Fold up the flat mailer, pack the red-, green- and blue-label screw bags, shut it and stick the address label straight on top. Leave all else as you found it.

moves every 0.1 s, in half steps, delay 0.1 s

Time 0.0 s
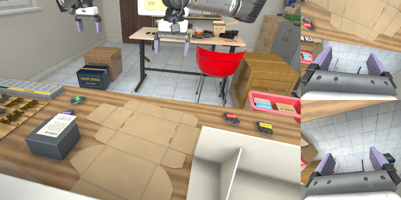C533 R419549490500600500403500524094e369520553 L516552410500600500403500524094e591515441

hold
B505500504
B519500512
B534500522
B542499527
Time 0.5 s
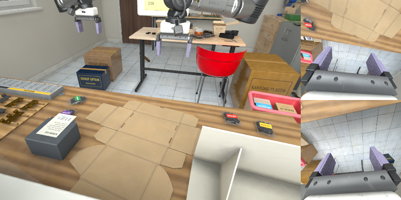C533 R420550484500600500402500521094e369520547 L519553406500600500402500522094e592515439

B539498525
B526499517
hold
hold
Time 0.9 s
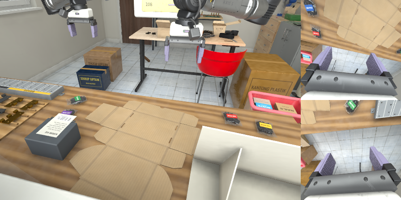C533 R420549462500600500401500515094e366520522 L524552390500600500401500515094e596515429

hold
hold
hold
hold
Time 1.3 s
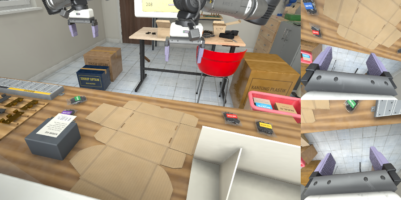C533 R421549464500600500401500515094e366520522 L524552392500600500401500516094e596515429

hold
hold
hold
hold
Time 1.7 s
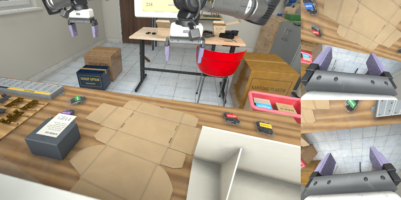C533 R421549464500600500401500515094e366520522 L524552392500600500401500516094e596515429

R500502500 L500502500
R500512500e500512500 L500512500e500512500
R500528500e500528500 L500528500e500528500
R501542502e500540500 L501544502e500542500
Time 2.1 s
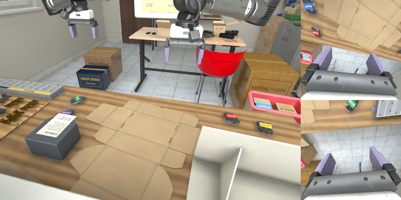C533 R421551463500600500401500515094e366521522 L524554392500600500401500515094e596516429

R501552502e501546502 L501552502e500548500
R500550500e501546502 L500550500e500546500
R500546500e500542500 L500544500e500544500
R500542500e500542500 L499542498e500544500
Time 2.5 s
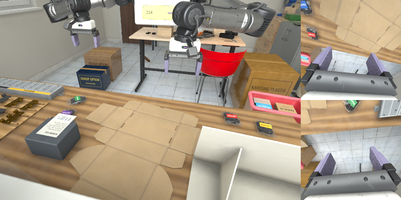C533 R421562464500600500401500515094e366530522 L524565392500600500401500515094e596526429

R500542500e500544500 L500544500e500544500
R500542500e500542500 L500544500e500542500
R500540500e500542500 L500540500e500540500
R500528500e499538498 L500528500e499534498
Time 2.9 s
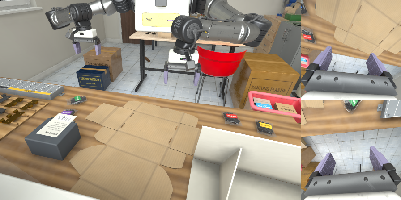C533 R421571464500600500401500515094e366539522 L524574392500600500401500515094e596535429

R500514500e499524498 Le499520498
hold
hold
hold
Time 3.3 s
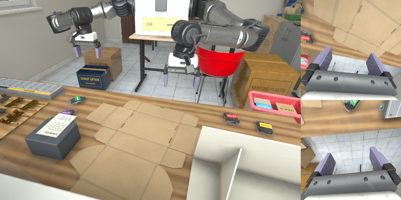C533 R421574464500600500401500515094e366545522 L524576392500600500401500515094e596540429

hold
R514508476500502500460 L506516480500506500460
R528516450500506500460e522532437 L515532456500514500460
R547524420500510500460e531526407 L526548427500520500460
R558530400500512500460e541516390 L532560409500526500500
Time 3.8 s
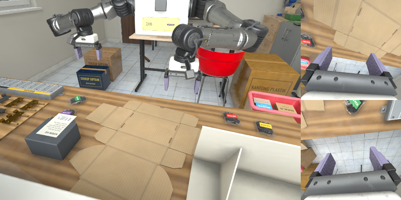C533 R423576459500600500401500517092e368548516 L526580388500600500402500520094e596541429

R562534393500512500460e550518388 L530572410500526500460
R564534393498514501460e560522394 L527576422498524501460
R564536393498514501460e564512399 L517582451497516499460
R564536393499512498460e569510405 L509582476497508499460
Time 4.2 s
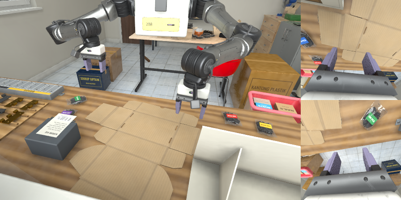C533 R436583437500600500404500527056e379553492 L532595369500600501407499538065e588544428

R563534391499512498460e577516413 L503568492498502501460
R562534393498514501462e584518419 L499546498500500500460
R561540401498512501500e583516430 L502520499499500498462
R553550413499510498500
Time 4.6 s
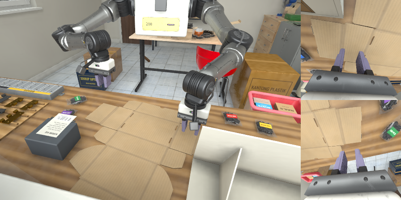C533 R450590413500600501407499536020e395555473 L533609366500600501409500541029e583550429

R533566441499508498500 L500500500
R516578471
R503568492
R500548500
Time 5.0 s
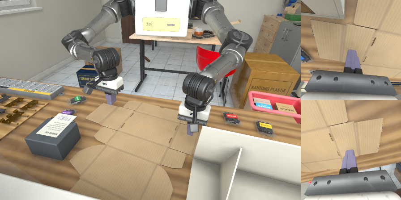C533 R458603400500600501409500541000e408560465 L533609366501600500409501541000e583550429

R500524500
hold
hold
hold
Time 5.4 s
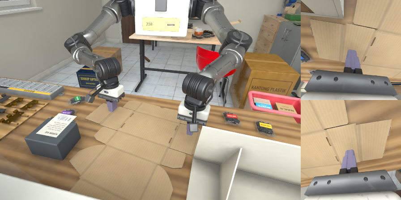C533 R458609400500600500409500541000e409563465 L533609366501600500409501541000e583550429

R498502501
hold
hold
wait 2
R501522502 L500520500
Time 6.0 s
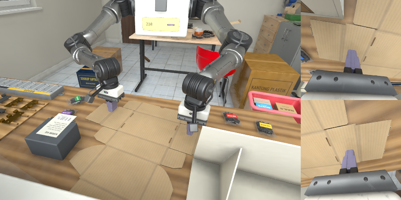C533 R458609400500600500409500541000e409563466 L533609366501600500409501541000e583550429

R501542502 L500542500499500503500
R501554502 L501554502
R501550502 L501550502
R501534502 L501534502
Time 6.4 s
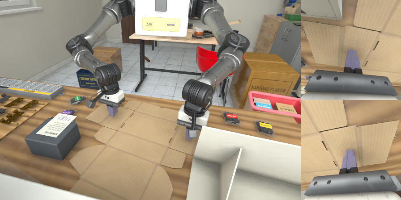C533 R458617400500600500409500541000e411566466 L533617366499600500409500541000e581554430

R502514504498500501500 L502514504
R501514517 L504512523500498500500
R504514533500496500500e482504514 L509512544500496500500
R505514550 L511514563502496499500
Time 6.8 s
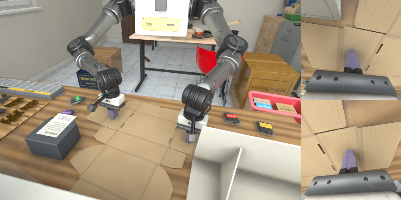C533 R458620400500600499409500541000e411568468 L533620367499600499409500540000e582556431

R506514558503496501500 L512514571502496499500
R506514558503496501500 L512514571502496499500e555506515
R506514557503496501500 L513514569503496501500
R506514557502496499500 L512514567503496501500
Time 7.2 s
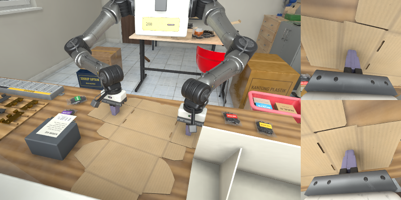C533 R459620408500600499408500538000e406568472 L535620378500600499407500538000e594557434

R506514558502496499500 L512514571502496499500
R506514558503496501500 L511514569502496499500
R505514555503496501500 L512514565
R504514544 L510514552502498499500
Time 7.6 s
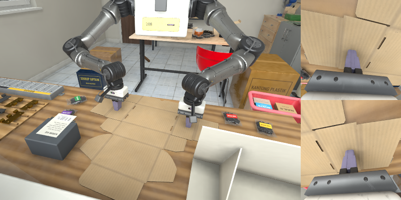C533 R460620417500600499407500536000e402570476 L537620389499600499406500535000e603558437

R502514534503498501500 L506514539502498499500
L505514526
hold
hold
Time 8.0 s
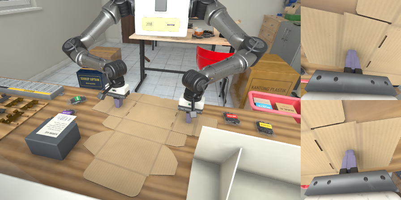C533 R460620422500600500406500534000e400570478 L538620395499600499406500534000e606559439

hold
R500500515 L502500514
R501488517 L506488517
R503472527500500500500 L514472522
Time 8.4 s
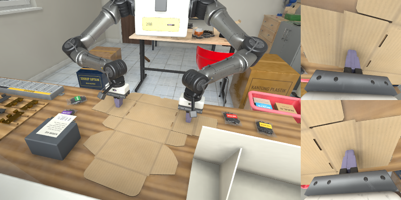C533 R460620423500600500406500534000e400570478 L538619396500600500406500534000e606559439

R507464536 L524464524
R512470556500502500500 L537470538500502500500e552478518
R513482578500502500500 L547482556
R513488584500502500500e477500526 L548488559
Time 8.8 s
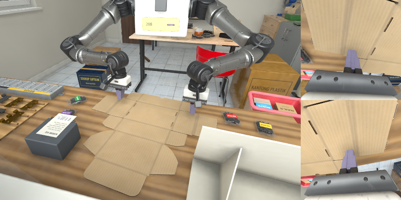C533 R462613433500600500406500535000e397569481 L544613403500600499406500535000e614556442

R512490576 L543490553502502499500
R509490551500502500500 L531490534
R506494528 L520492520
R501498513 L509498509
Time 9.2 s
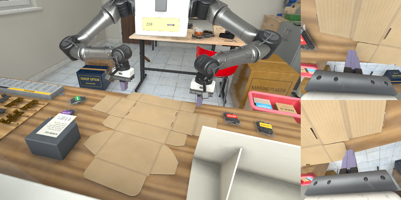C533 R465611447500600499407500536000e393570486 L553611413500600500407500536000e625553448

R500500504
hold
hold
hold
hold
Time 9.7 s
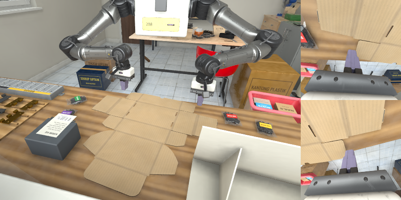C533 R465611448500600500407500536000e393570486 L553611414500600500407500536000e626553449

L500500500
hold
R500498500
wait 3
R500520500 L500520500
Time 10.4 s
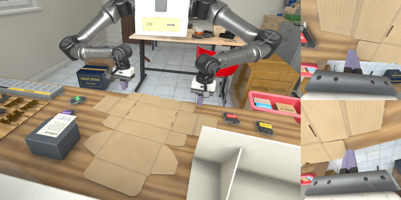C533 R465610448500600500407500536000e393570486 L553611414500600500407500536000e626553448

R500538500 L500538500
R501548502 L501546502
R503544501 L501542502498500501500
R504530500 L499528503
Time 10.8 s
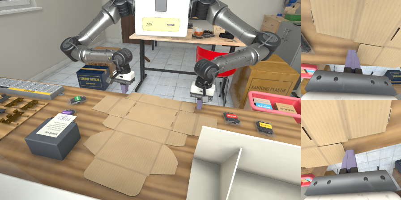C533 R465617448500600500407500536000e393573488 L553617414500600500407500536000e625556449

R505512498 L495512502
R511504495 L488504503
R516504493 L485504505
R515504493 L485504507
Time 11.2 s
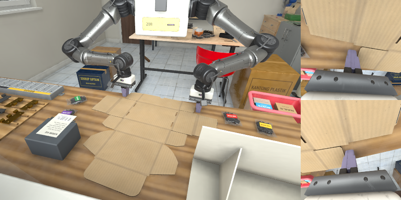C533 R466620448499600500407499536000e395574488 L553620414500600500407500536000e625558449

R509504496 L489504505
R508498499 L494498505
R508492499 L494492505
R507482497499500498500 L493482503
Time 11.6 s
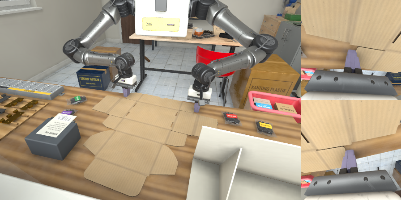C533 R467620447499600500407499536000e396575487 L551620415501600499407501536000e624558449

R509472496 L491474504
R513466494 L486466504
R519462494 L481462506e495482489
R526460490 L474462510
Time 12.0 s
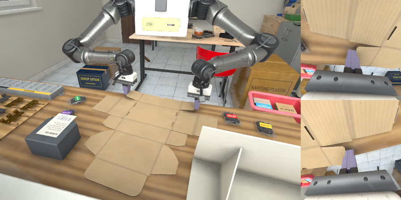C533 R468616447499600500407499536000e396574485 L551615415501600499407501535000e624557448

R526464490498500495500 L474466510502502505500
R505482498493500479500 L495482502509502520500
R482502508485500463500 L519502494515500537500
R467530515483500457500 L532530492518500545500
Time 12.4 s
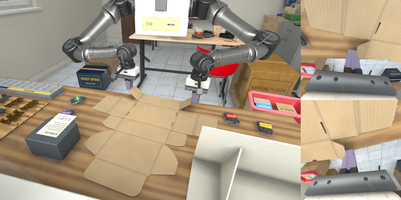C533 R471609445505600498407505536000e396572484 L548609416495600502407495536000e624554447

R470550516483500457500 L530550493517500543500
R484548507486500465500 L515548493511500534500
R499534498489500474500e481502541 L500534496507500525500
R511516491494500487500 L487518501504500514500
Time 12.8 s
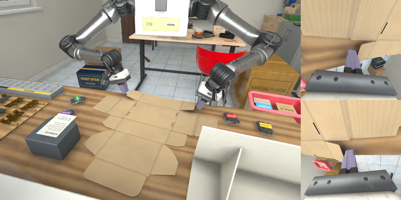C533 R465617448534593487413536534000e384573503 L553617415466593513413463534000e633557456

R517502490 L483502506
R520484491 L480482509
R521468493 L480468509
R530460489 L470460511
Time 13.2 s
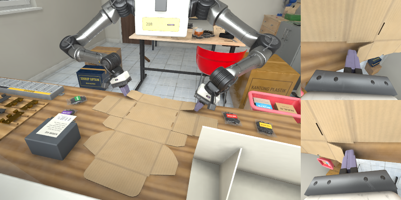C533 R468618447539591485415542533000e385574503 L550618415460591515416458533000e632559457

R545460482 L455462518
R557468476 L444468521e477498478
R564478476 L438476523e471500474
R567492474 L433492526
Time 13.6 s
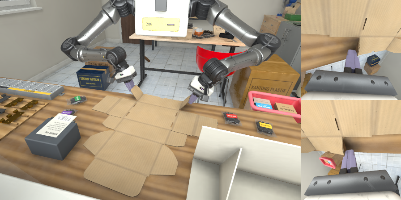C533 R477610443539591485415542533000e391575495 L541610419460591515415458533000e629558453

R569506473 L431506527
R564520476 L435522527
R555532480 L446532522
R536540488 L465538514
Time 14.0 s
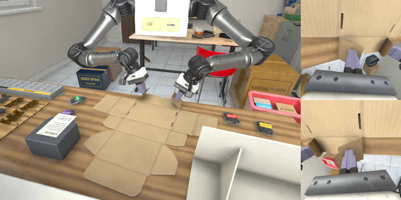C533 R491611438539591485415542533000e403580485 L527611424461591515415458533000e620562449

R519538494 L481538506
R506524499 L491526504
R500504500 L498504501
R495476502502500504500 L504476498498500496500
